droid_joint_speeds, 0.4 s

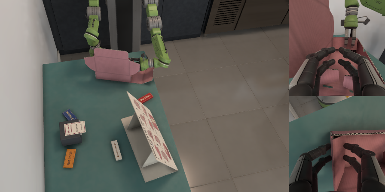R joints -9 -4 58 55 60 -137 -26, 522 -94 46, 1 14 -99, 3 99 14, 30, tips 18 -21 145, 18 25 145, -18 24 145, -18 -21 145. L joints 17 11 36 34 121 -121 28, 570 92 94, 14 -98 -16, -99 -13 -5, 7, tips 18 11 146, 18 -12 147, -18 -11 146, -18 11 147. Torso joints 661. Base. Camera 1804 252 1428, -60 -1 -80, -8 100 4

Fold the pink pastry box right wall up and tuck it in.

[0.01, 0.00, -0.04, 0.02, -0.07, 0.03, -0.05, 0.96, 0.000, 0.017, -0.005, 0.000, -0.024, -0.007, 0.000, -0.024, -0.006, 0.000, 0.022, -0.006, 0.00, 0.00, 0.00, 0.00, 0.00, 0.00, 0.00, 0.94, 0.000, 0.000, 0.000, 0.000, 0.000, 0.000, 0.000, -0.001, 0.003, 0.000, 0.000, 0.000, 0.000, 0.000, 0.000, 0.000]
